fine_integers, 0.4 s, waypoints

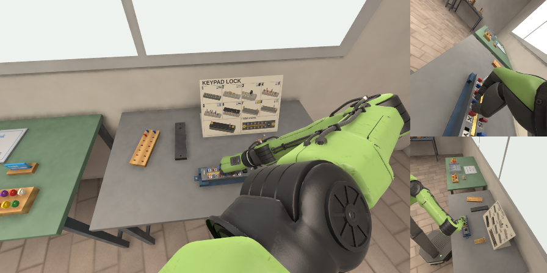R 273 -362 62, 17 -6 -98, 70 71 7, 4, tips 15 32 124, 16 57 125, 6 45 64, -10 42 58. Base. Head -46 52. Camera 103 -55 748, 43 -45 -78, -72 -70 0
27296,-36192,6232,11286,27378,59,363,1485,3217,12393,1631,5680,12485,611,4480,6428,-1030,4199,5756,0,0,0,-7991,9001

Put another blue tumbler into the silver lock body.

27318,-36091,10908,11278,27379,70,249,1485,3417,12393,1586,6007,12582,613,4384,7153,-1027,4057,6411,3,0,-1,-7985,8997
